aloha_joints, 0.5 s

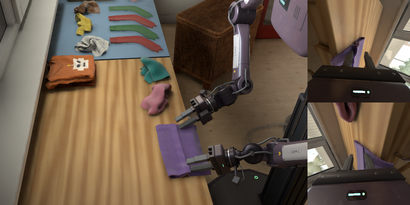R joints 10 29 -93 72 59 -14 -35, 389 -99 794, 89 20 -41, -42 0 -91, 34. L joints 9 31 -92 74 58 -13 -34, 389 114 795, 89 -21 -41, 42 0 91, 34. Torso joints 888. Base. Camera 645 842 1717, -12 -75 -65, -99 13 3
[0.160, 0.546, -1.610, 1.285, 1.015, -0.221, -0.601, 0.31, 0.169, 0.502, -1.630, 1.262, 1.035, -0.251, -0.618, 0.30, 0.888, 0.000, 0.000, 0.000]

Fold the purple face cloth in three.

[0.135, 0.575, -1.658, 1.350, 1.110, -0.228, -0.647, 0.31, 0.152, 0.541, -1.681, 1.337, 1.116, -0.257, -0.653, 0.31, 0.887, 0.000, 0.000, -0.001]
